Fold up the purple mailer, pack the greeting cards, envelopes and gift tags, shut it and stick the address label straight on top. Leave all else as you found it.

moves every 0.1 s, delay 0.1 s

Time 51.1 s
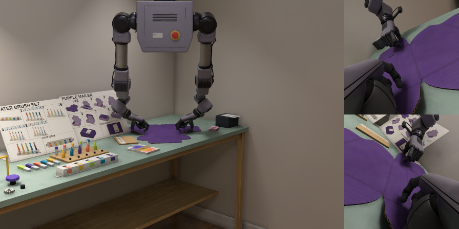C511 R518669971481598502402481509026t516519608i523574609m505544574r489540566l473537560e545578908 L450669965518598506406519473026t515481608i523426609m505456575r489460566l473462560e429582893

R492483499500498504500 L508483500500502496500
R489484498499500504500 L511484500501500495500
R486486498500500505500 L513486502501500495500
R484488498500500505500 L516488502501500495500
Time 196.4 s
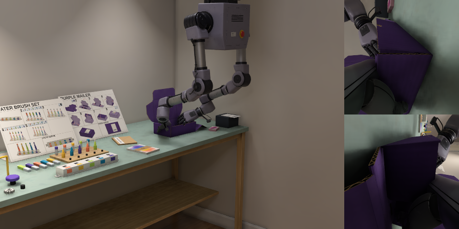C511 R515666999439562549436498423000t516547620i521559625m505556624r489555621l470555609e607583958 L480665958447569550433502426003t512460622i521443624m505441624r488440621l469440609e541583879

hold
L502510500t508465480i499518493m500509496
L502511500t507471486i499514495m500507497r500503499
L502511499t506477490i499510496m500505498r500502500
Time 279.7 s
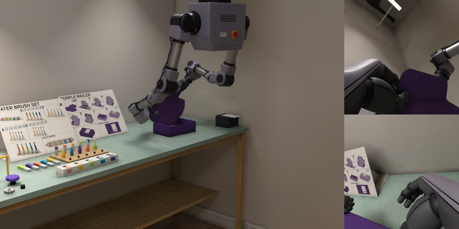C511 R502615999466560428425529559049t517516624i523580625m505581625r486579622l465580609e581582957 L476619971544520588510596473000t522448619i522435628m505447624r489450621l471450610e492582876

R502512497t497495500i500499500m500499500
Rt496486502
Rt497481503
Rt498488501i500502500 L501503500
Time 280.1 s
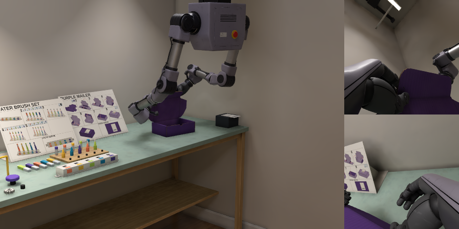C511 R503620999466560428425529559039t516523624i523575625m505577625r486577622l466578609e582583956 L476619971544520588510596473000t522448619i522436628m505447624r489450621l471450610e492582876

Rt498491500
hold
R501492498499504503500t499490499i500503500m500503500r500503500l499503500
R502480495497509507500t499486499i501507500m500507500r499507500
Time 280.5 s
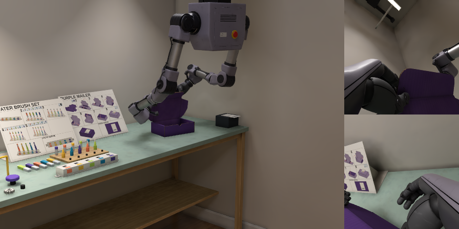C511 R503620999466561428425529559047t514515624i523577625m505577625r486577622l466578609e582583955 L477619971544520588510596473000t522449619i522436628m505447624r489450621l471450610e492582876

R506475489496509507500t500486499l499506500
R508475482495505506500t501496500 Li498520494m500502499
R509480480496502504500t501505500
R509487480t501507501
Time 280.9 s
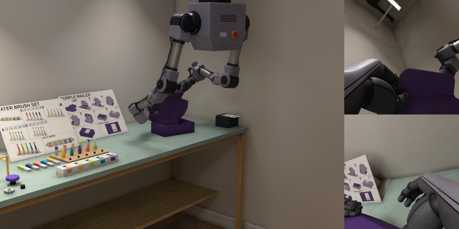C511 R504610999453553429429526566067t514502624i524584625m505584625r486584622l464584609e587584947 L477619971544520588510596473000t522449620i522436628m505447625r489450621l471450610e492582876

R506493486
R503498495
Lt496492497
hold
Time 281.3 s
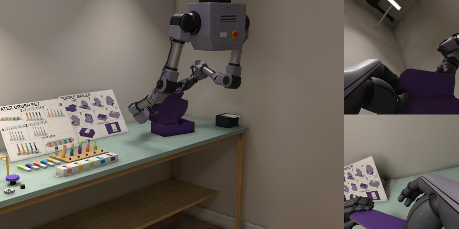C511 R507606993452552429429526566061t515509625i524584625m505584625r486584622l464584609e589584941 L477619971544520588510596473000t522449620i522436628m505447625r489450621l471450610e492582876

R500500500
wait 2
R500502500
R500505500
R501505500
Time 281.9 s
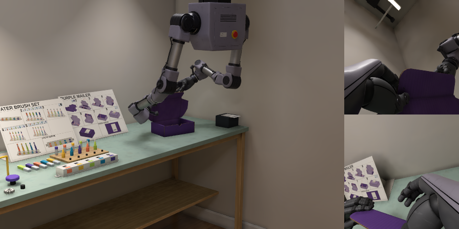C511 R507607993452552429429526566061t515509625i524584625m505584625r486584622l464584609e589584941 L476619971544521588510596473000t522449620i522436628m505447625r489450621l471450610e492582876

Lt497493497i498518495
Lt498497499i499508498m500501499
Lt500501500i500501500m500501500
Rt498502499 Li500500499m500499500r500499500l500499500
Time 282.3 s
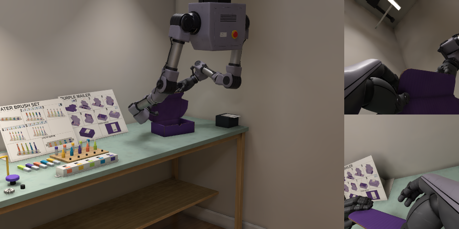C511 R507608993453551429429526566061t516508625i524584625m505584625r486584622l464584609e589584942 L476619971544521588510596473000t522449620i522435628m505446625r489450621l471450610e492582876

Lt500501500i500500499
Lt500501500m500499500r500498500l500498500
Lt500502500i500499500m500498500r500497500l499497500
Rt497501500 Lt498508501i500496499m500494500r499493500l498493500
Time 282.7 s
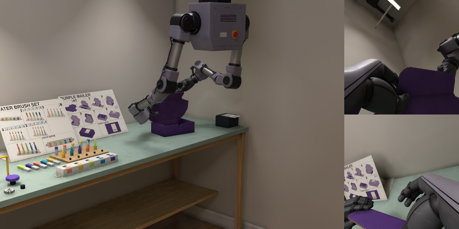C511 R507608993453551429429526566061t517509624i524584625m505584625r486584622l464584609e589584942 L477620971543521588509596473000t523451620i522434627m505445625r489448621l471449610e492582876

Lt495518503i500496498m500491500r499490500l498491500
Rt496502500 Lt494522503i500496498m500489500r499490501l498488500
Lt495518502i500497499m500489500r499488501l497487500
Lt497510501r499490501l498490500
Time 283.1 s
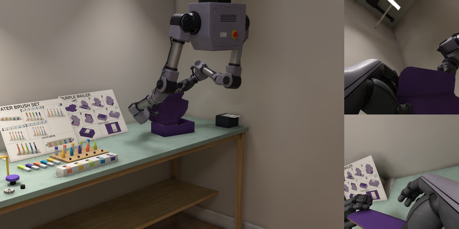C511 R507607993453551429429526566061t516508624i524584625m505584625r486584622l464584609e589584942 L477620971543521588509596473023t518470623i523430625m505434625r488437621l469437610e492582876

R500501500t495503500 Ll499494500
Lt499502501
Rt495503501 Li500501500
L495499497
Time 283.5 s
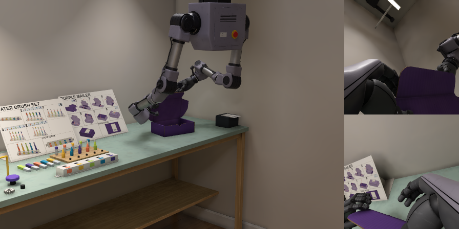C511 R507607993452551428429526566062t516508624i524584625m505584625r486584622l464584609e589584942 L477620971543521588509596473034t515477624i523428625m505429625r487429622l467429610e492582876

Rt495504500 L489498492t500501500l500499500
L480496486t500504500i500496500m500496500r500496500l499496500
Rt495505499 L473495480t500501500i500499500m500499500r500499500l500499500
L483500473498503505500t500503500i500497500m500497500r500497500l499497500
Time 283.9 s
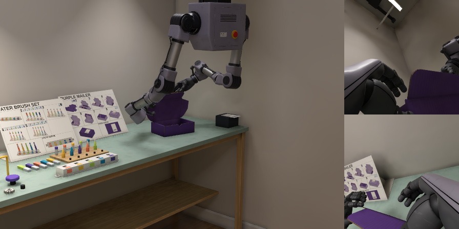C511 R507607993452551428429526566062t515508625i524584625m505584625r486584622l464584609e589584942 L470619967543521588509596473037t515479625i523427625m505427625r487427622l466426610e489581874

L504508467495506511500t500505500i500496500m500496500r500496500l499495500
Rt496506500 L517513469493507514500
L519514475493507515500t500503500i500497500
L518514485493507515500m500499500r500499500
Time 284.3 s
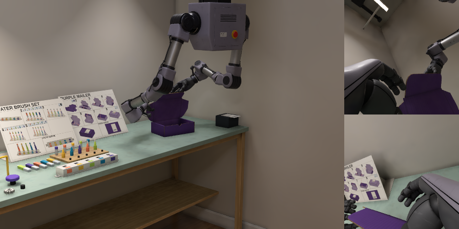C511 R507607993453551428429527566061t515508625i524584625m505584625r486584622l464584609e589584942 L472623953546535582491593465046t515484625i523423625m505423625r487423622l465422610e487579864

Rt495506499 L518514493493507515500
L518514501493508515500
L518514507492508515500
L517513511492507515500
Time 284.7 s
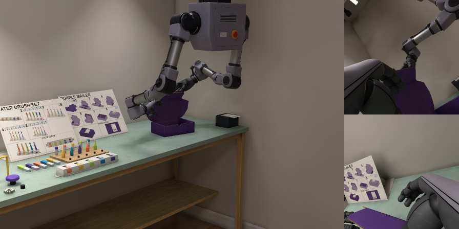C511 R507607993453551428429527566061t515509624i524584625m505584625r486584622l464584609e589584942 L480630951544554572465584458047t515484625i523422625m505422625r486422622l465421610e491579859

L517514514493507515500
L518514514493508515500
Rt496506500 L518513514493508516500
L518514512492507516500
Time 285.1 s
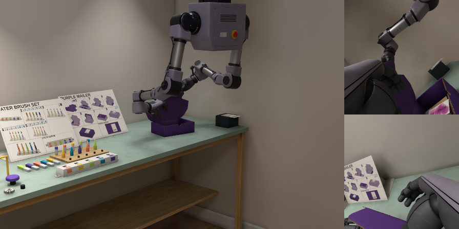C511 R507607993453551428429527566061t515509624i524584625m505584625r486584622l464584609e589584942 L487637956537571560442568455047t515484625i523422625m505422625r486422622l465421610e499582864

L518514510492507515500
L518514507493507515500
L518514504493507515500
L512510501494505511500
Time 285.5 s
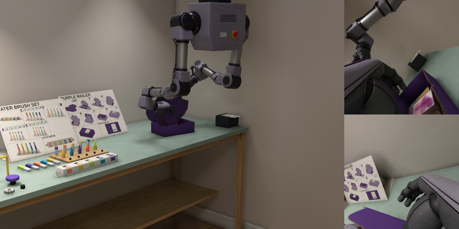C511 R507607993453551428429527566060t515509625i524584625m505584625r486584622l464584609e589584942 L495644960524584549424548456047t515484625i523422625m505422625r486422622l465421610e511584872

Rt495506499 L505504500
hold
hold
L501520503500501501500
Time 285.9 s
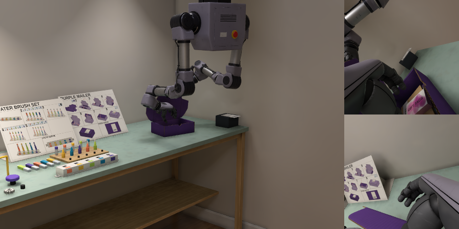C511 R507607993453551428429527566060t515509624i524584625m505584625r486584622l464584609e589584942 L497646959520587545419541457047t515484625i523422625m505422625r486422622l465421610e517584875

L502538505499501501500
L501532504499501501500
L500517500
L500511499
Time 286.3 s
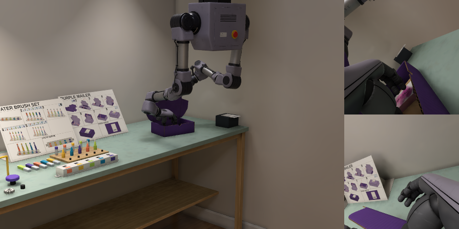C511 R507607993453551428429527566060t515509624i524584625m505584625r486584622l464584609e589584942 L497658961520588544418539458047t515484625i523422625m505422625r486422622l465421610e513585881

R500502501 L500509500
R496501507
R492500513501501501500t496505500 L501506499t501504500
R490500516 Lt502506500
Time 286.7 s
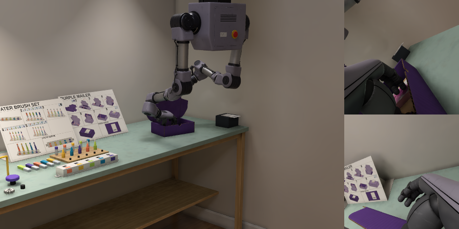C511 R506607995452551428430527566060t515509624i524584625m505584625r486584622l464584609e589584943 L497659961518588543418538457042t514480624i523422625m505422625r486422622l465421610e513584882

R490502515501501500500 Lt502507500
R490504514 Lt502508501
R492506512502500499500t494508500 L500505499
R495508508503499499500 Lt503509501
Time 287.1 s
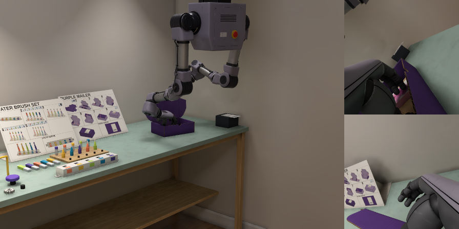C511 R501607999452551429430527567062t516507624i524584625m505584625r486584622l464584609e586583949 L497659961517589543418537457043t514480624i523422625m505422625r486422622l465421610e514584882

R497509504503499499500 Lt503510501
R499512500503499499500t494507499 Lt503511501
R501513498503500499500
R503514496503500499500 Lt503512501
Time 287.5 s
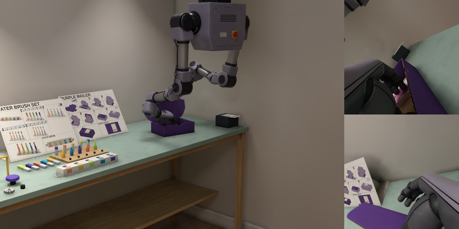C511 R500611999454554430430527566059t514510625i524584625m505584625r486584622l464584609e584583951 L497659961517588543418537457043t514480624i523422625m505422625r486422622l465421610e514585882

R504514495502499499500 Lt503513501
R505515494502499499500 Lt503514501
R504514494503499499500t497503499
R503509497502500499500 Lt503515501
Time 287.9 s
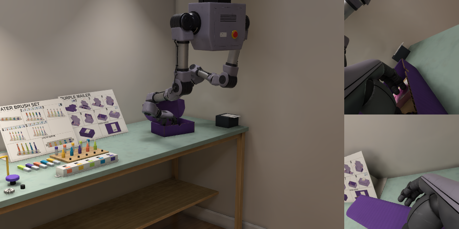C511 R502617999456557431430526567057t513512624i524584625m505584625r486584622l464584609e584583949 L497659961518588543418538457043t515480624i523422625m505422625r486422622l465421610e514585882

Rt498501500 Lt503516501
R501501500
Rt498501500 Lt504517501
Rt499501500
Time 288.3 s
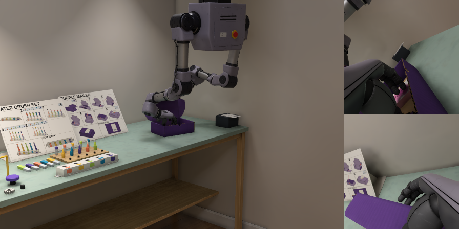C511 R502619999456558432430526567059t513511624i524584625m505584625r486584622l464584609e584583948 L497659961518588543418538458044t515481624i523422625m505422625r486422622l465421610e513585882

Rt501504500i500497500m500498500r500498500l501496500 Lt504518500
R503501501501501498500t501505500i499495500m500495500r500495500l501495500 Lt503519500
R504501503502502496500t501505500i499495500l501494500
R503503503t499500500i500495500m500495500r500495500 Lt503519500
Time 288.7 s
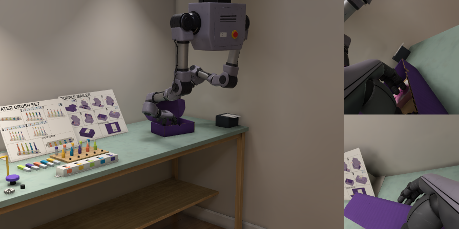C511 R503619999456559433432527568055t516511624i524580625m505581625r486581622l465580609e584583947 L497659961518588544418538458044t515482624i523422625m505422625r486422622l465421610e513585882

R501505503t499499500i500495500m500495500r500495500l501496500 Lt503520500
R502507503500500500500i500496500m500495500r500495500
R502508503t498505500i500499500m500501500r500495500l501497500 Lt503521500
R502508503t498513499i500498500m500501500
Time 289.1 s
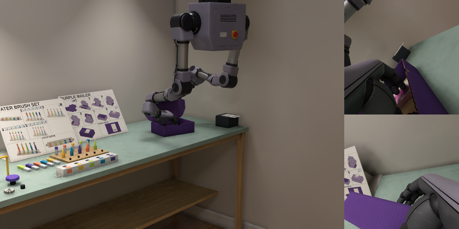C511 R504621999457560433433528569052t518508625i523575625m505575625r487575622l466575609e584583948 L497659961518588544418538458045t515482624i523422625m505422625r486422622l465421610e513585882

R502508503t498517499i500497500m500500499 Lt503521500
R501508503t498520497i500493499m500497499 Lt503522500
R500507502t498517497i499492498m500497499
R500507502
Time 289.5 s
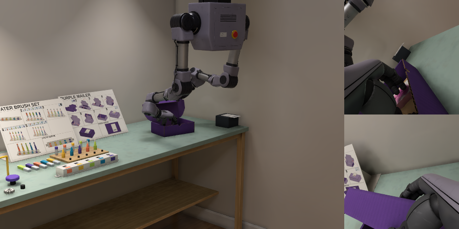C511 R504624999457560433433528569039t518520624i523573625m505575624r487573622l466574609e585583949 L497659961519588544418538458045t515483624i523422625m505422625r486422622l465421610e513585882

R500507502t499513498i499488498m500493500r500497500l501496500 Lt503521500
R499506502t499512498r501494500l501493500
R499505502t499512498i499490499m500493500r501493500l501493500
R499505502t500512497i499490498m500494499r501493500l501494500
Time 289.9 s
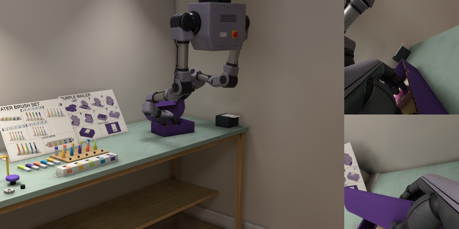C511 R504627999457560433433528569024t517528623i522565624m505568624r487568622l467569609e585583950 L497659961519588544418538458046t515483624i523422625m505422625r486422622l465421610e513585882

R500504502t501512497i499491498m500495499r500495500l501495500
Rt500512497i499492498m500496500r500495500l501495500
Ri499492498m500497500
Rt500510497i499492498m500497500r500497500l501497500 Lt503521499
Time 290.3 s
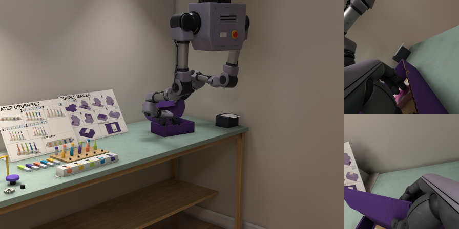C511 R503628999457560433433528569013t517534623i522560624m505562624r488561622l469562609e585583952 L497659961519588544418538458046t515483624i523422625m505422625r486422622l465421610e513585882

Rt501510497i499491498m500497500r500497500l501497500
R500500501i499493498m500497500
R501499500t501504499i500498499m500499500r500499500l500500501 Lt503520500
R501497498t500499500i500502500m500502500r500502500l500502500 Lt503519500
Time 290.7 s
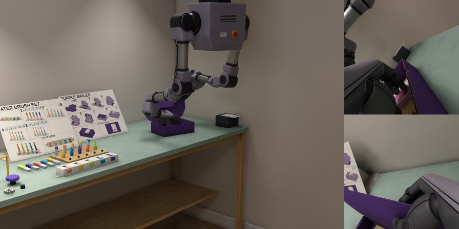C511 R503628999457561433433528569007t516536622i521557624m505558624r488558622l469559609e585583952 L497659962519588544418538458046t515484623i523422625m505422625r486422622l465421610e513585882

R502496496t500498500i500502500m500503500r500503500l499503500 Lt503518500
R502495496t500499500i500501500m500503500r500503500 Lt503517500
R502495496t500501500i500501500r500502500l499502500
R502494495t500501499i500501499m500502499r500502500l499503500 Lt504516500
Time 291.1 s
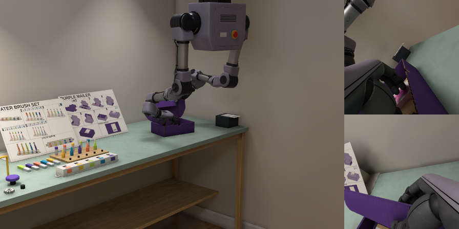C511 R504626999456561433433527569018t516530623i522562624m505563624r488562622l469562609e586584950 L497659961519588544418538458046t515483623i523422625m505422625r486422622l465421610e513585882

R502493495t500497499i501505500m500507500r499507500l499507500 Lt504515500
R502490495t500491500i501512501m500513501r499510499l497512500 Lt504514500
R501488496t500487500i501516501m500514501r499516499l498512500
R501487497t499487501m500508501r499510500l498509500 Lt504512500
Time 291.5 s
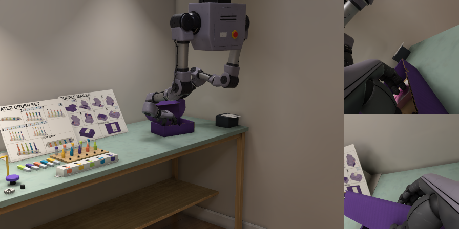C511 R505622999456561433433527569036t516522624i523571625m505573625r487571622l467572609e586584947 L497659962518588544418538458046t515484623i523422625m505422625r486422622l465421610e513585882

R500485499t499490500i500504500l499504500
R499484501t499494500i500499500 Lt504510500
R499479504502499505500t500502500r500499500
R502474507506497511500t500505500 Lt504509500
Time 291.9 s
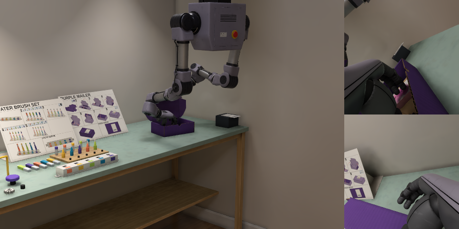C511 R505615999456560434433527569054t515510624i523578625m505578625r486579622l465578609e585583947 L497659962518588543418538457047t515484622i523422625m505422625r486422622l465421610e513585882

R504481506505497509500 Lt504508500
R502492502 Lt504507501
R500499499500500501500 Lt504506501
Lt504506501
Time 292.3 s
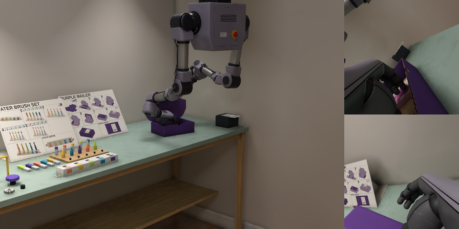C511 R506608999452560436428516568048t515515624i523578625m505578625r486578622l465578609e590584949 L497659962518588543418537457046t516483622i523422625m505422625r486422622l465421610e514585882

Lt504506501
Lt504506501
Lt504506501
R500501499
hold
R500501498
hold
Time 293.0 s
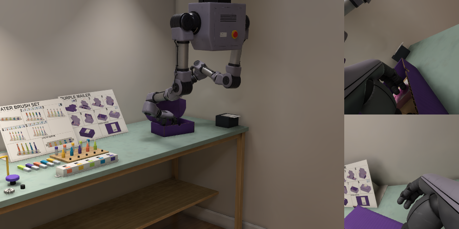C511 R506608999452560436428515568048t515515624i523578625m505578625r486578622l465578609e590584949 L497659962518589543418537457045t516482623i523422625m505422625r486422622l465421610e514585882

Lt503507501
R499501506499502502500
R494505523498505506500 Lt503507502
R492510536498509509500
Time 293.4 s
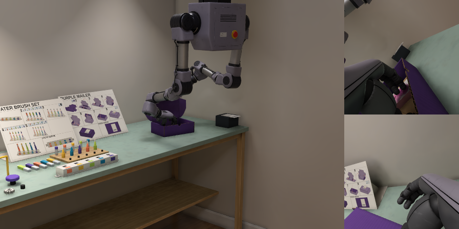C511 R505609999449558436430514569048t515515624i523578625m505578625r486578622l465578609e590584949 L497659961518589543418537457044t516482623i523422625m505422625r486422622l465421610e514585882

R495515539497511512500 Lt503508502
R501521533496512513500 Lt503510501
R508526526496512513500
R514531518497512512500 Lt503511501
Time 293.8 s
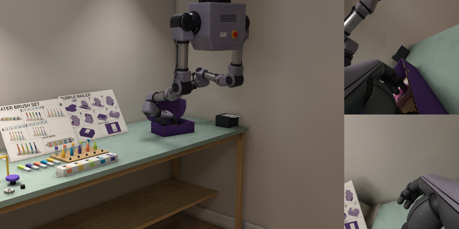C511 R503616999431544443439507579048t515515624i523578625m505578625r486578622l465578609e596584961 L497659961518588543418537458043t516480624i523422625m505422625r486422622l465421610e513585882

R521538510497513512500 Lt503512501
R525541502496513512500
R529542495496511511500 Lt502513501
R527536492498509508500
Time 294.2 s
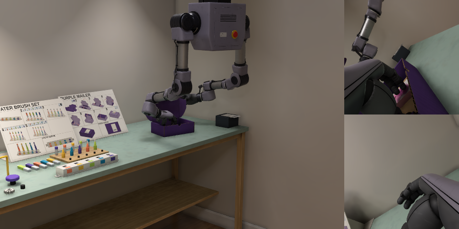C511 R511631999415526455453501588048t515515624i523578625m505578625r486578622l465578609e605583965 L497659961518588543418538458043t516481624i523422625m505422625r486422622l465421610e513585882

R517520495499505504500 Lt502514501
hold
Lt503515501
hold
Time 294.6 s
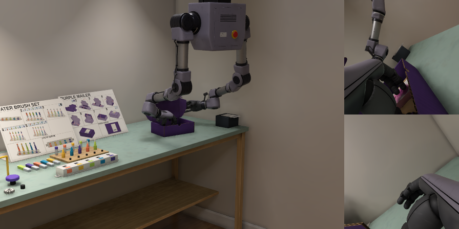C511 R517638999411521460459500591048t515515624i523578625m505578625r486578622l465578609e608582967 L497659961518588543418538458044t515481624i523422625m505422625r486422622l465421610e513585882

R502500497499500501500t500498500i500502500m500502500r500503500l499503500 Lt503516501
R508502489499500502500
R513503482499500503500r500502500 Lt503517501
R514503480
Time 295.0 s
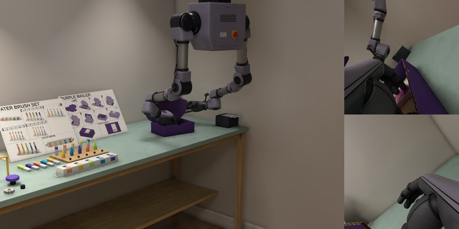C511 R519639999410519460459500591050t515515624i523579625m505580625r486580622l465581609e609582966 L497659961518588544418538458044t515481624i523422625m505422625r486422622l465421610e513585882

R512503481t500498501 Lt503517500
R509504481
R506504480t500496501 Lt503517500
R502504479t499495500
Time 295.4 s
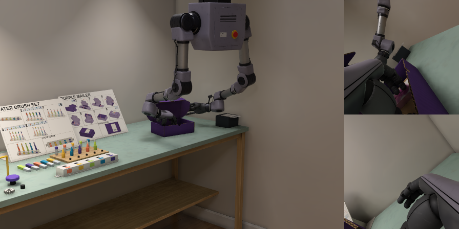C511 R523640999410518460459499591049t516516625i523580625m505580625r486580622l465581609e614583960 L497659961518588544418538458045t515482624i523422625m505422625r486422622l465421610e513585882

R499503480 Lt503517500
R495501482t499493500
R492499483t499492500 Lt502518501
R489496486t499492500
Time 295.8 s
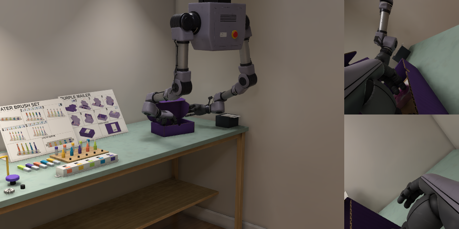C511 R522640999410518460459500591049t515516624i523580625m505580625r486580622l465581609e615583954 L497659961518588544418538458046t515483623i523422625m505422625r486422622l465421610e513585882

R488493490t499493500 Lt503517501
R487490495t500495500
R487488497500499500500t501501500i500498500m500498500r500497500l500498500
R486487498500496500500t501504500i500499500m500499500l501497500
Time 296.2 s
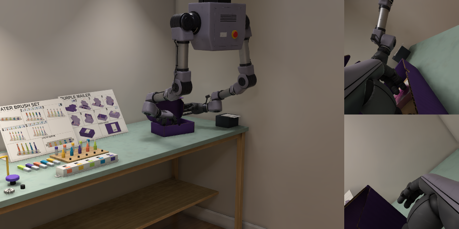C511 R517637999410518459459500591056t514509624i523580625m505580625r486580622l465581609e614583949 L497659961518588544418538458045t515483624i523422625m505422625r486422622l465421610e513585882

R487490497499493500500t502510500i500496500m500498500r500495500l501495500
R489494497500493500500t502517498i499493499m500497499 Lt503517500
R490497496500495500500m500496499r500496500l501496500
R490499496500496500500t502517497i499491499m500494499r500495500l501495500 Lt503517500
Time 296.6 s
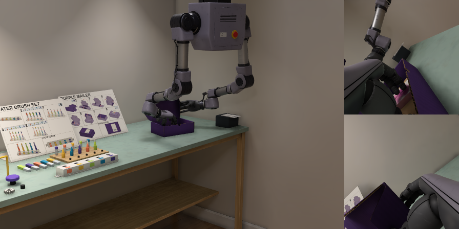C511 R512633999414518451450500587040t515521624i523574625m505577625r487575622l466576609e610584949 L497659961518588544418538458046t515483624i523422625m505422625r486422622l465421610e513585882

R490500497500496500500t501513497
R491500498500496500500t501508499i499493500m500495500r500496500l501497500
R492500498500496500500t500505499i499493499m500495500r500495500l501495500
R492499499t500506499i499492499m500495500r500495500l501495500
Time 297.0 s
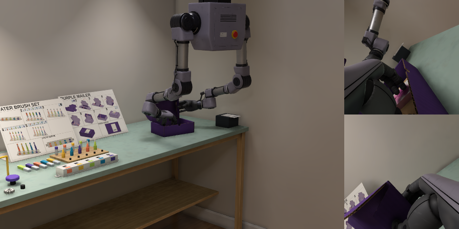C511 R508633999418517446445500584023t515531622i522568625m505571624r487570622l467571609e606584951 L497659961518588544418538458046t515483624i523422625m505422625r486422622l465421610e513585882

R493500499t501508499i499493499m500495500r500495500l501495500
R493500500t501509498i500494499m500496500r500496500l501496500
R494500500t501509498i500493499m500495500r500496500l501496500
R495500500t501508498i500493498m500495499r500496500l501496500
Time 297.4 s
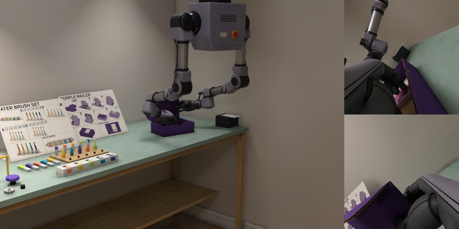C511 R505633999418517445444500583011t515538621i522561624m505565624r488564622l468565609e603584952 L497659961518588544418538458046t515483624i523422625m505422625r486422622l465421610e513585882

R496501499r500496500l501497500
R496501499i500495499l501497500
R497501499t501506498m500498500
Ri500494498m500499500
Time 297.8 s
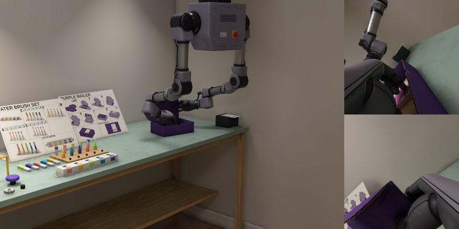C511 R504633999418517445444500583006t515540621i522559624m505560623r488560622l469560609e601584952 L497659961518588544418538458047t515484624i523422625m505422625r486422622l465421610e513585882

Rt501504499i500496499m500499500r500499500 Lt504515500
R502500498t500501500i500499500m500501500r500499500
R504500498t500499500i500501500r500501500l500501500 Lt504515501
R506501498i500501500m500502500r500502500l500502500 Lt504514501
R508500499t500499500i500501500r500502500l499502500
